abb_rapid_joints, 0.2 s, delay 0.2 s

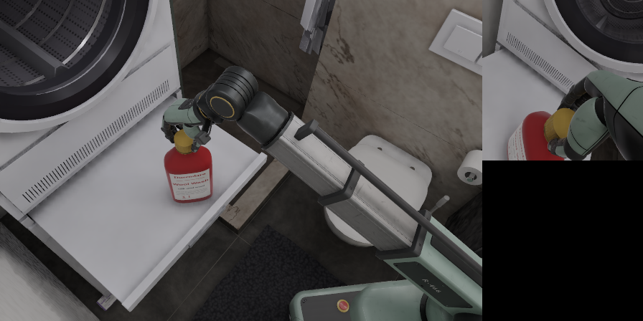R joints -55 116 145 128 0 -81 4, 443 590 253, -4 0 -100, 62 78 -3, 38, tips 15 22 124, 21 74 125, 4 76 125, -12 69 122. Torso joints 520. Camera -44 553 951, 52 -10 -85, -12 -99 4
MoveAbsJ [-55.0,116.2,144.5,128.0,-0.5,-80.7,4.0], vmax, fine, tool0;
g_MoveTo 38.3;
Set_thumb [14.6,21.6,123.9];
Set_index [21.3,74.1,125.2];
Set_middle [3.8,75.7,124.9];
Set_ring [-12.3,68.7,121.8];
Set_torso [520.1];

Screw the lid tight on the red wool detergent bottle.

MoveAbsJ [-61.0,115.0,150.2,134.0,-23.3,-87.7,41.5], vmax, fine, tool0;
g_MoveTo 23.7;
Set_thumb [19.6,63.3,106.9];
Set_index [20.1,47.1,117.2];
Set_middle [4.3,60.5,120.9];
Set_ring [-12.2,68.5,121.7];
